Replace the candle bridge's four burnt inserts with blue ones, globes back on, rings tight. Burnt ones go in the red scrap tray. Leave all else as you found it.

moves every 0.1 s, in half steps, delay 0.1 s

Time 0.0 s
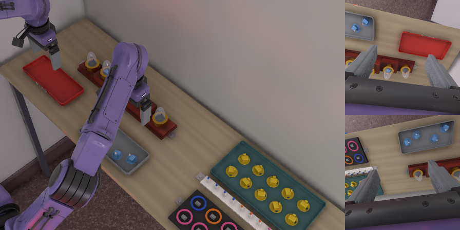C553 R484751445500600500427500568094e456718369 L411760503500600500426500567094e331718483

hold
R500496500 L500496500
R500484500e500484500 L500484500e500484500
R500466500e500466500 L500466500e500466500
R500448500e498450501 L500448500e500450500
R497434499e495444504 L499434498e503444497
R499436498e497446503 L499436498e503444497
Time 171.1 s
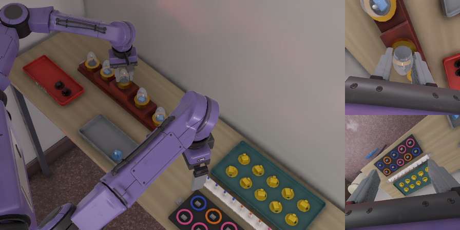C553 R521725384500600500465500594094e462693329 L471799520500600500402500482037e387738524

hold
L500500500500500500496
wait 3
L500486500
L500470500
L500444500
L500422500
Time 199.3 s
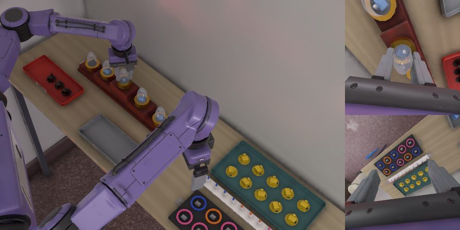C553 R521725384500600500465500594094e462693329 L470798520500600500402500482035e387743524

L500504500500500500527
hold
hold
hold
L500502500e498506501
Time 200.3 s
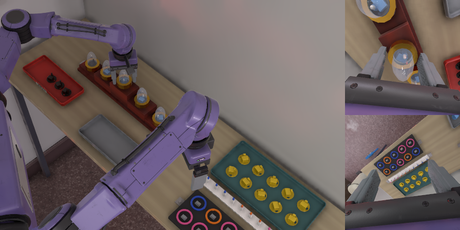C553 R521725384500600500465500594094e462693329 L471802520500600500402500482061e387745524

hold
hold
L500500500500500500460
L500500500500500500460
L500500500500500500460
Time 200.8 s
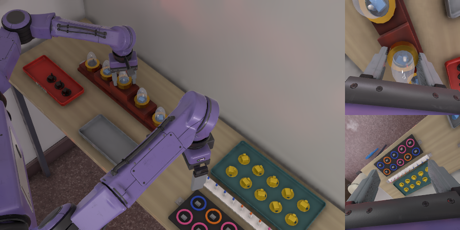C553 R521725384500600500465500594094e462693329 L470804520500600500402500482055e387745524

L500500500500500500490
L500500500500504500490
L500500500500530500490
L500502500500562500500
L502502499500598500500
L502502499500620500500e496514501
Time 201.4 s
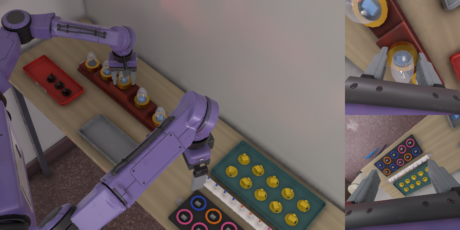C553 R521725384500600500465500594094e462693329 L470804520500600500400500503055e387745525

L502502499500634500500
L502502499500638500500
L500502500500640500500
L500502500500642500500e503514501
L500502500500642500500
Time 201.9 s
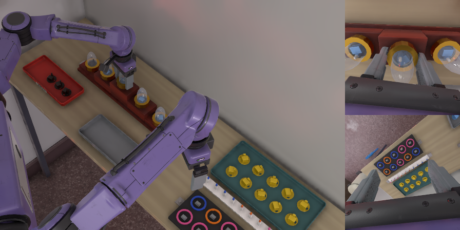C553 R521725384500600500465500594094e462693329 L470804520500600500447500585055e387747525

L502502499500642500500
L502502499500640500500e501514502
L502502499500640500500
L502502499500640500500
L502502499500642500500e501512502
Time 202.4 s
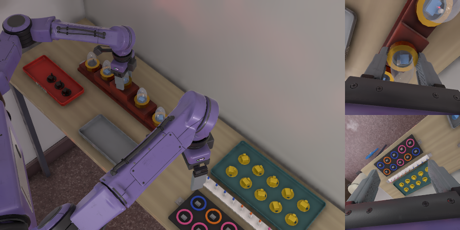C553 R521725384500600500465500594094e462693329 L470804520500600500546500589055e387750525

L500502500500642500500
L500502500500642500500
L500502500502640499500e501514497
L502502499502640499500
L502502499502640499500
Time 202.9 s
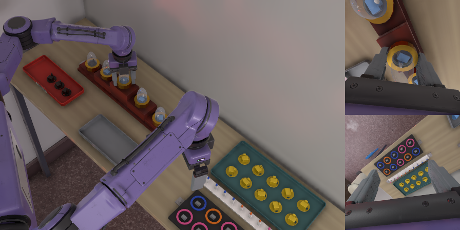C553 R521725384500600500465500594094e462693330 L470804520500600500600500505055e387752525

Re500498500 L502502499502642499500e502514499
L502502499502642499500
L500502500500642500500
L500500500500640500500e504512499
L500500500500638500500
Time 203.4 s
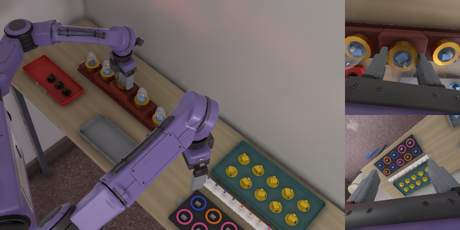C553 R521725384500600500465500594094e462693330 L470804520500600500555500417055e387755525

L500500500502624499500
L500500500502604499500e504512499
L500500500500568500500
hold
hold
